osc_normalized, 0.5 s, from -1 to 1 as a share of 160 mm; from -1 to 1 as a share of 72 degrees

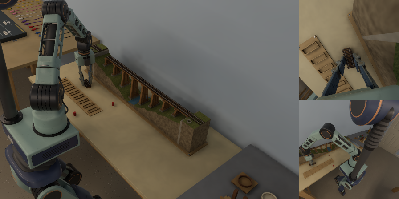R 420 372 25, 0 0 -100, 97 -24 0, 30. Base. Camera -370 -1013 1112, 54 58 -61, 76 -65 6

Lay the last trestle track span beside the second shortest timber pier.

[0.013, 0.000, 0.303, 0.000, 0.000, 0.014, 1.00, 0.000, 0.000, 0.000]
